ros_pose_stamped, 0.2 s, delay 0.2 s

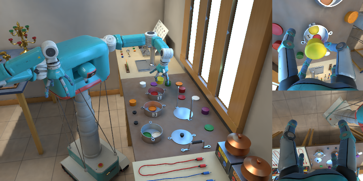R 315 -302 1162, 0 0 -100, 0 100 0, 126, tips 0 -73 123, 72 0 123, 0 72 123, -72 0 123. L 414 397 955, -25 0 -97, 1 -100 0, 49, tips 0 31 123, 75 0 122, 0 -31 123, -81 0 120. Base. Camera 1259 -746 1761, -58 61 -54, 74 67 -3
right_pose: {position: {x: 0.3152, y: -0.3016, z: 1.1619}, orientation: {x: 0.000, y: -1.000, z: -0.002, w: 0.001}}
right_gripper: {position: 0.1261}
right_thumb: {thumb_x: 0.0000, thumb_y: -0.0726, thumb_z: 0.1232}
right_index: {index_x: 0.0724, index_y: 0.0000, index_z: 0.1233}
right_middle: {middle_x: 0.0000, middle_y: 0.0724, middle_z: 0.1233}
right_ring: {ring_x: -0.0724, ring_y: 0.0000, ring_z: 0.1233}
left_pose: {position: {x: 0.4144, y: 0.3975, z: 0.9553}, orientation: {x: -0.992, y: -0.007, z: 0.126, w: 0.001}}
left_gripper: {position: 0.0491}
left_thumb: {thumb_x: 0.0000, thumb_y: 0.0312, thumb_z: 0.1227}
left_index: {index_x: 0.0755, index_y: 0.0000, index_z: 0.1217}
left_middle: {middle_x: 0.0000, middle_y: -0.0313, middle_z: 0.1225}
left_ring: {ring_x: -0.0811, ring_y: 0.0000, ring_z: 0.1200}
base: {forward: 0.0000, left: 0.0000, turn_left: 0.000}

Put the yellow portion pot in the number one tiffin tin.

right_pose: {position: {x: 0.3151, y: -0.3017, z: 1.1619}, orientation: {x: 0.000, y: -1.000, z: -0.002, w: 0.001}}
left_pose: {position: {x: 0.4065, y: 0.3901, z: 0.8819}, orientation: {x: -0.970, y: 0.211, z: 0.121, w: 0.026}}
left_gripper: {position: 0.0342}
left_thumb: {thumb_x: 0.0000, thumb_y: 0.0176, thumb_z: 0.1183}
left_index: {index_x: 0.0759, index_y: 0.0000, index_z: 0.1216}
left_middle: {middle_x: 0.0000, middle_y: -0.0120, middle_z: 0.1161}
left_ring: {ring_x: -0.0853, ring_y: 0.0000, ring_z: 0.1179}
